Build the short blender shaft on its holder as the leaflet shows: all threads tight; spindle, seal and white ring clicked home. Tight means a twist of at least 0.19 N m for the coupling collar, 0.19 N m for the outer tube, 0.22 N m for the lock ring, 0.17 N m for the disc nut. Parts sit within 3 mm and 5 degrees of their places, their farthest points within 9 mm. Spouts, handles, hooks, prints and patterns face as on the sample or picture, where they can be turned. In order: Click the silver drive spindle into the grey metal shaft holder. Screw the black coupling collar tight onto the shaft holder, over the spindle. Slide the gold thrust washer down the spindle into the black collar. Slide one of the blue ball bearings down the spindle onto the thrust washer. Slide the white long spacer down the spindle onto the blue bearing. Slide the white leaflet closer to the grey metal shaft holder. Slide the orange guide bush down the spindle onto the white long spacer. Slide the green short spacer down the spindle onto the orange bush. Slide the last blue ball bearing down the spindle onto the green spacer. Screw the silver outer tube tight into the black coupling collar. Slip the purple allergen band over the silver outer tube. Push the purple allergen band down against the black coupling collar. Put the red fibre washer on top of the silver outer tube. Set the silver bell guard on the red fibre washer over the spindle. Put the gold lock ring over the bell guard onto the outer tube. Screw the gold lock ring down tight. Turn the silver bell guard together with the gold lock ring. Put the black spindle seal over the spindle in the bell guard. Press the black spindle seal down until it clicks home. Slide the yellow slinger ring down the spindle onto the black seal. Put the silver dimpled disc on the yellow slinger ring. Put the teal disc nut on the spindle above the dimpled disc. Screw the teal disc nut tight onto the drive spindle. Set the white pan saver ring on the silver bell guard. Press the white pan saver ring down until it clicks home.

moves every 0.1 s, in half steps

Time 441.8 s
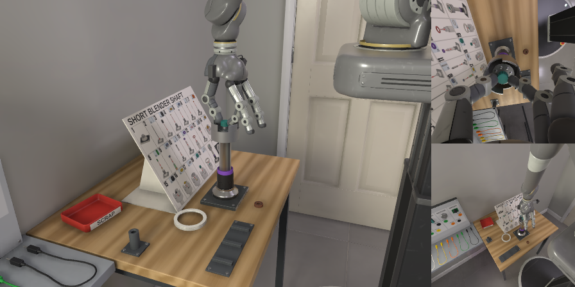C522 R503572478499600500573501432018t500478675i530599675m500519677r470598675e537421434

R502500498500602500500
R502500498500600498500
R502500498498600498500
R502500498498602500500
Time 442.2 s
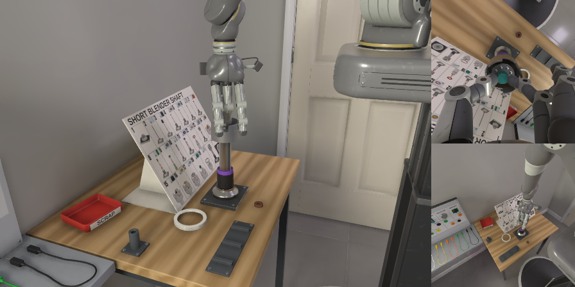C522 R503572478500600500504500400018t500478675i530599675m500519677r470598675e535425427

R502500498500602500500
R502502498500598498500
R500502498500596500500
R500502498498598500500
